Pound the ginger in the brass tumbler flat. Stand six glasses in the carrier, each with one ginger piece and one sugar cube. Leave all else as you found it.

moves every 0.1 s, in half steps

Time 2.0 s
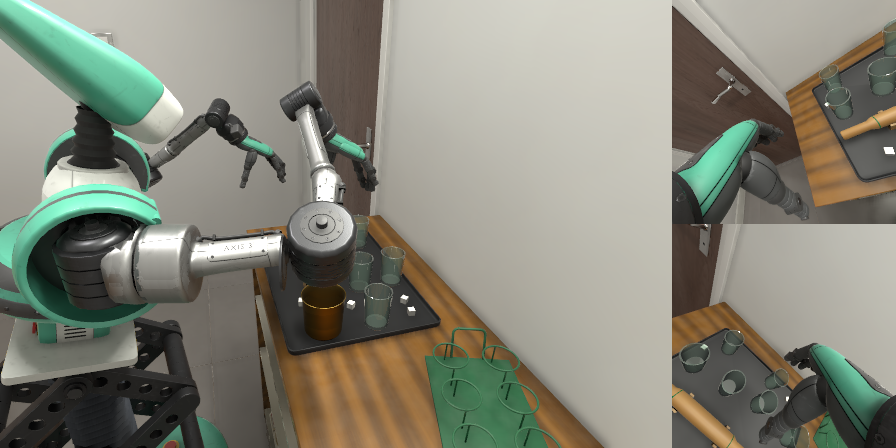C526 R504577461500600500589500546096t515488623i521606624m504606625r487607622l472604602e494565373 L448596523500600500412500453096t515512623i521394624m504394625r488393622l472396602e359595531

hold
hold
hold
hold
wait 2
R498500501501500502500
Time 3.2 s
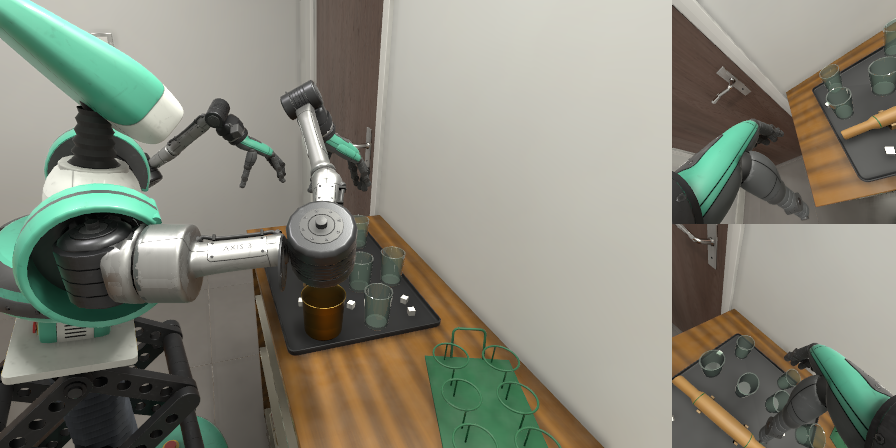C526 R500576464489599510589506545096t515488623i521606624m504606625r487607622l472604602e495564371 L448596523500600500412500453096t515512623i521394624m504394625r488393622l472396602e359595531

R458488518526504536500e501502484
R448480521530506543500e501498479
R442474522533510549500e500498478
R436462520534512557500e500498473
R432450515534512566500e499496471
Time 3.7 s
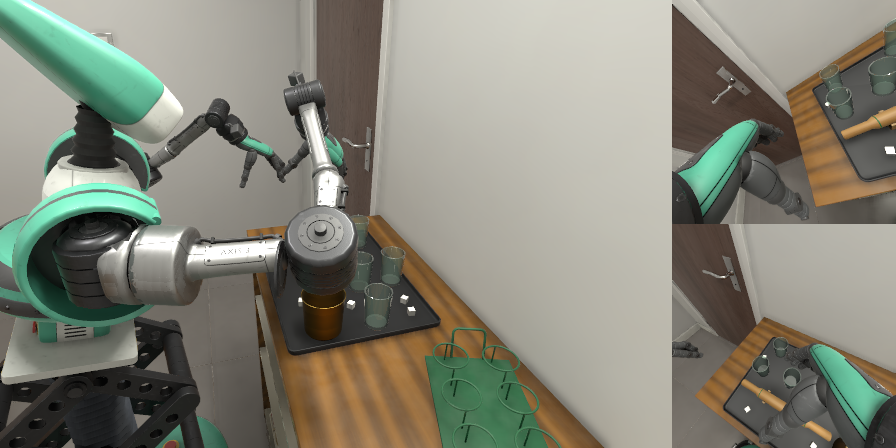C526 R484570470454580537585529544096t515488623i521606624m504606625r487607622l472604602e495564366 L448596524500600500412500453096t515512623i521394624m504394625r488393622l472396602e358595531

R430438512531514574500e499498471
R430422507530518583500e499498470
R431408500527518591500e499502470
R440394491524518600500e498502463
R451382486520518608500e496498460
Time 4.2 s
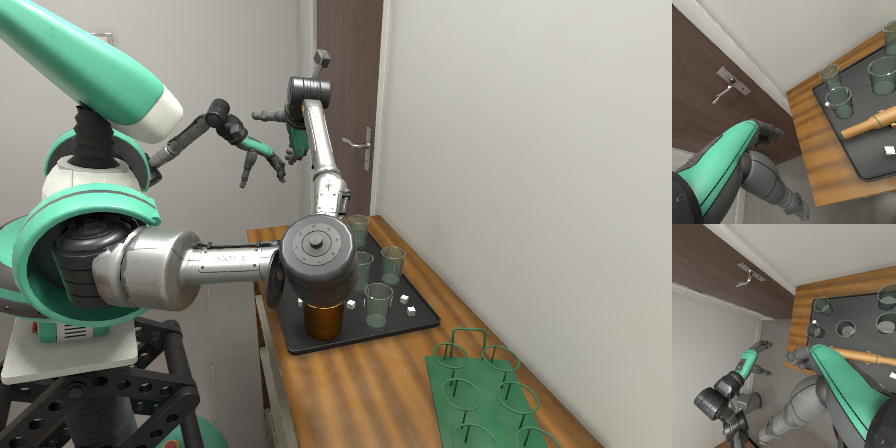C526 R465546473423517561552573545096t515488623i521606624m504606625r487607622l472604602e494564358 L448596523500600500412500453096t515512623i521394624m504394625r488393622l472396602e358595531

R464374477514518616500e494496461
R481368469509514623500e493500459
R499368462504510627500e492502461
R517372458500504631500e492504461
R534382455495500636500e491500462
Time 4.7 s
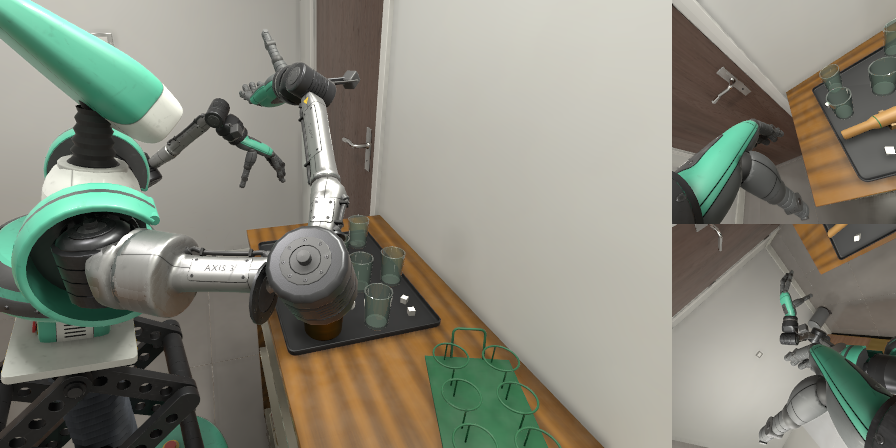C526 R463510465460440569464580548096t515488623i521606624m504606625r487607622l472604602e493562348 L448596523500600500412500453096t515512623i521394624m504394625r488393622l472396602e358595531

R548396452492494639500e490504461
R560412450492490639500e487502460
R568432451491484640500e486500462
R573450453491480640500
R573470458492478638500
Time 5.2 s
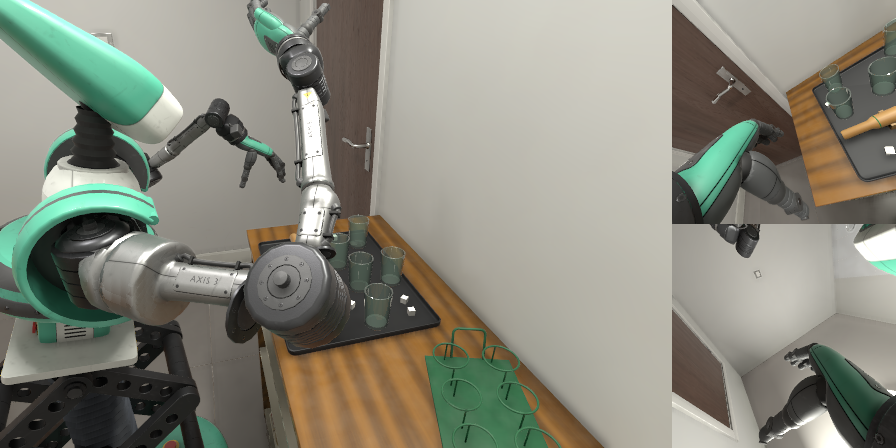C526 R482489453535446576407490535096t515488623i521606624m504606625r487607622l472604602e489562337 L448596523500600500412500453096t515512623i521394624m504394625r488393622l472396602e359595531

R570488461493476637500
R562502463494476634500
R553518467496476629500
R543530470497478626500
R533540473497480622500
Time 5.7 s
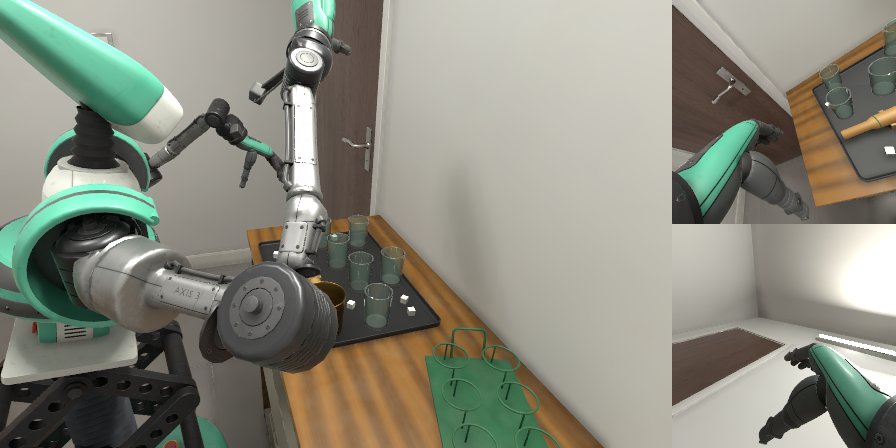C526 R498493444546507589471407523096t515488623i521606624m504606625r487607622l472604602e485562329 L448596523500600500412500453096t515512623i521394624m504394625r488393622l472396602e359595531

R523546473498482614500e479498466
R513552476498486610500e479494470
R504554476497488604500
R496554478495492596500
R489552478495494589500
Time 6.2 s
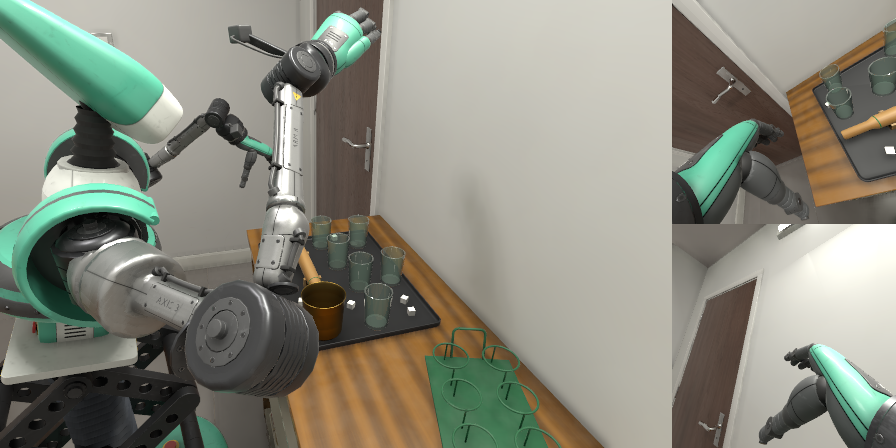C526 R500508438508538592558423527096t515488623i521606624m504606625r487607622l472604602e480562321 L448596523500600500412500453096t515512623i521394624m504394625r488393622l472396602e358595531

R484548481495496580500
R481546480493498572500
R480542481493500563500
R480536483493500554500
R480530485493500546500
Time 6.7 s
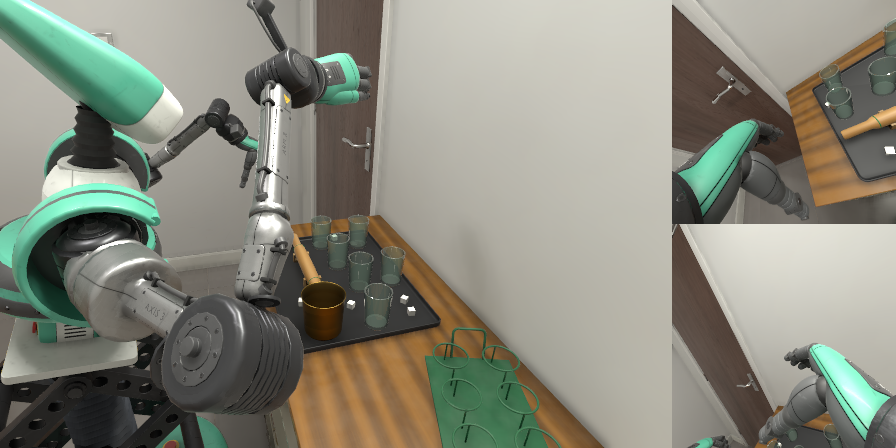C526 R494520433481539590592475530096t515488623i521606624m504606625r487607622l472604602e476563317 L448596523500600500412500453096t515512623i521394624m504394625r488393622l472396602e358595531

R482526486492502537500
R486520489494502529500
R490514494496500520500
R494508496497500512500
hold
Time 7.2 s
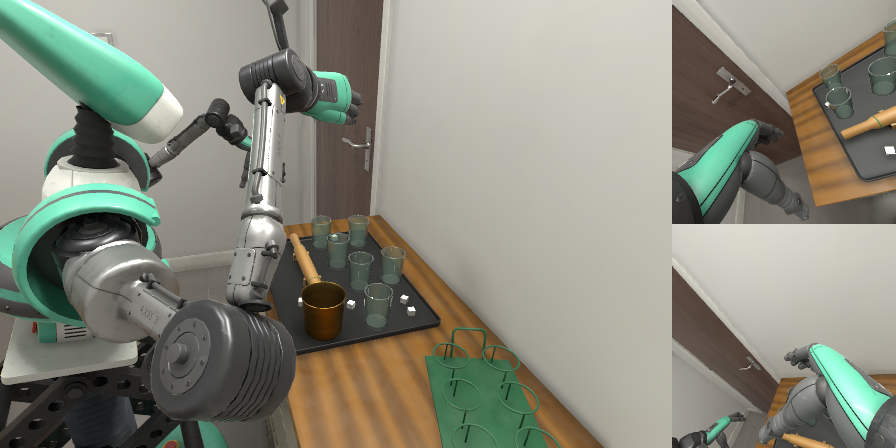C526 R490525431472537589595500530096t515488623i521606624m504606625r487607622l472604602e475563315 L448596523500600500412500453096t515512623i521394624m504394625r488393622l472396602e358595531

R499500498
hold
hold
hold
Rt511507502i500505498m500502500
Rt543533499i502515493m500510498r499506498l499501499
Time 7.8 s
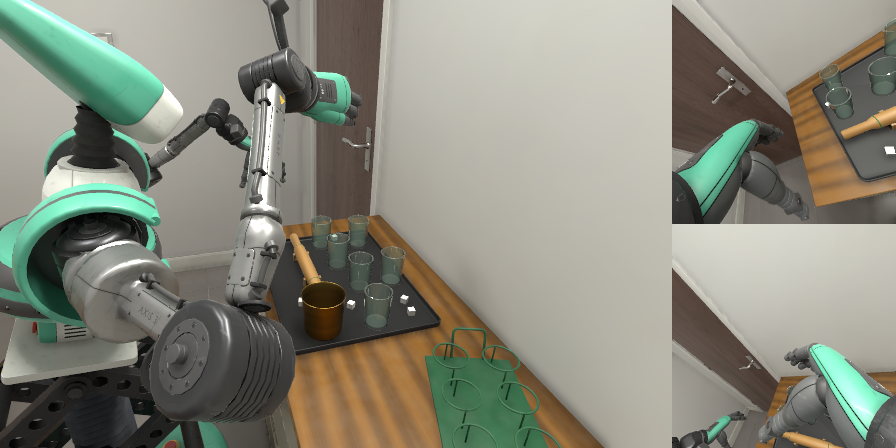C526 R490525430472537588595500530096t518489624i521607624m504607625r487607622l472604602e475563315 L448596523500600500412500453096t515512623i521394624m504394625r488393622l472396602e358595531

Rt558563483i504529481m500522494r498514495l496506496
Rt542583463i505528479m500534486r497527485l492513490
Rt499583454i504523479m500531483r496529481l491515487
Rt483553468i502512488l493512488
Rt483522487i501505495m501508493l496507492
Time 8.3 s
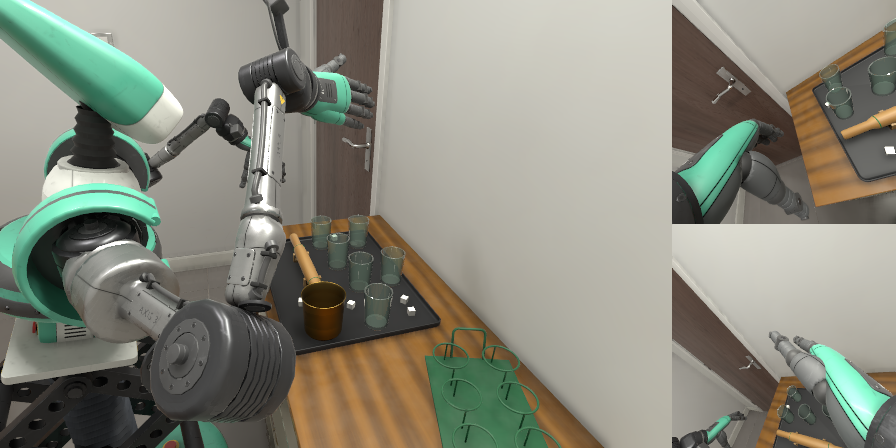C526 R490525430472537588595500530033t567596578i526641600m504648608r483641602l463617592e475563315 L448596523500600500412500453096t515512623i521394624m504394625r488393622l472396602e358595531

Rt490506498i500495505m501501499
Rt498501500i498475514m500485509r500496503l499500500
Rt502497502i497453511m500459514r502472514l501489506
Rt503496503i497452500m500449506r504449511l504468509
Rt504496502i499468491m500456494r503448498l506458502
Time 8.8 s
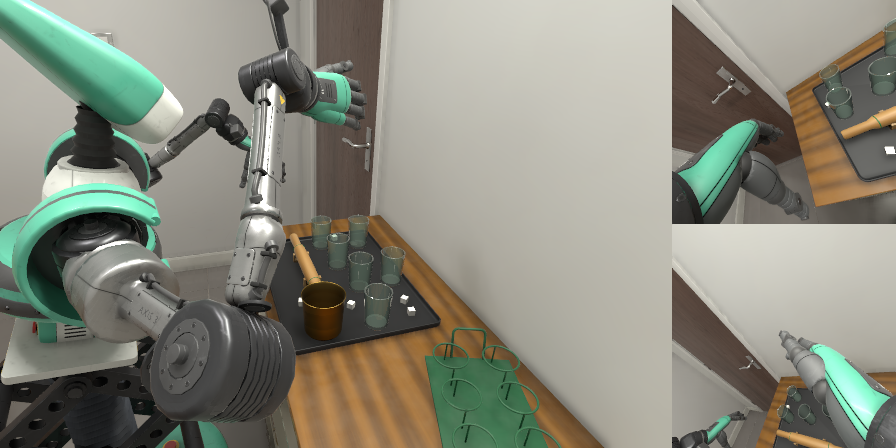C526 R490525430472537588595500530000t561599578i523594612m505609619r485611615l463603598e475563315 L448596523500600500412500453096t515512623i521394624m504394625r488393622l472396602e358595531

Rt503497502m500476492r502469493l505467495
hold
Rr500496497
Ri500499500l500497497
hold
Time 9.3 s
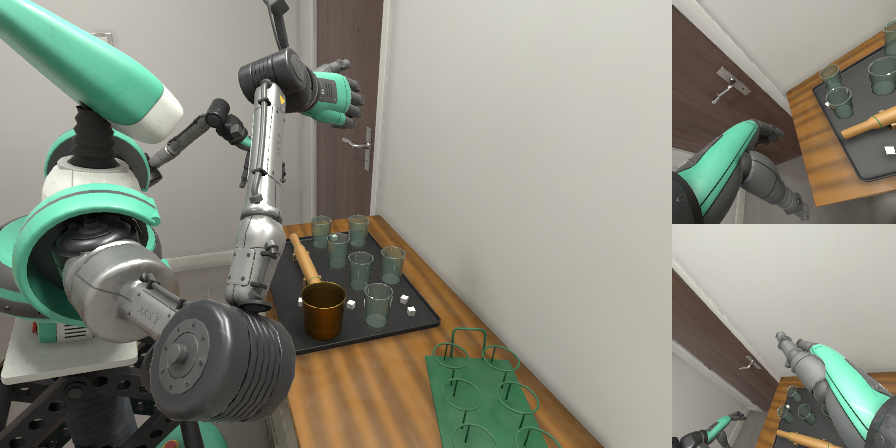C526 R490525430472537588595500530000t564596580i523581605m505585611r487579605l468569592e475563315 L448596523500600500412500453096t515512623i521394624m504394625r488393622l472396602e358595531

Re510512511
Re519520520
R501500502e523526524
Re525530528
Re526530534
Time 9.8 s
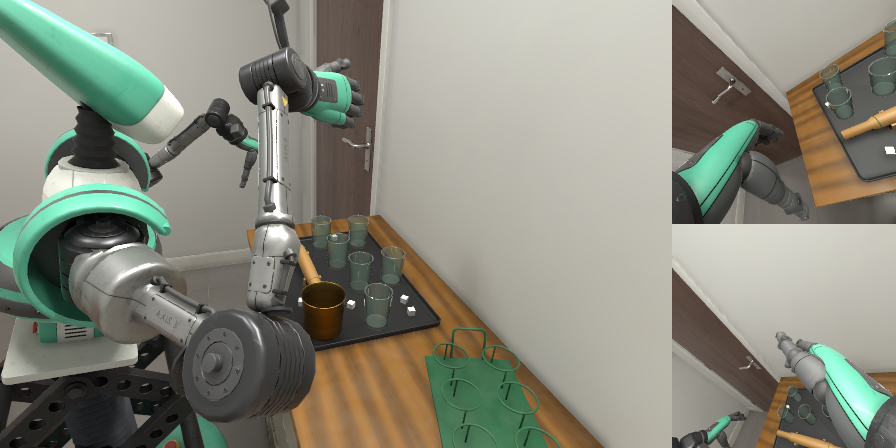C526 R490525431472537588595500530000t564596580i523580605m505585611r487578605l468568591e479568320 L448596523500600500412500453096t515512623i521394624m504394625r488393622l472396602e359595531

Re526536536
R505506496504496503500e519546529 L509506482500502500500t500495501i500505501m500505500r500505500l500503502
R514524487510488506500e493556499 L530516448501506497500t500490501i500510501m500511500r500511500l500508504
R523538478515482508500e470562470 L546522417502508495500t500489501i500513501m500512500r500512500l500509504
R523542473519480506500 L554526405502510495500t500487500i500512500m500512500r500512500l501508504
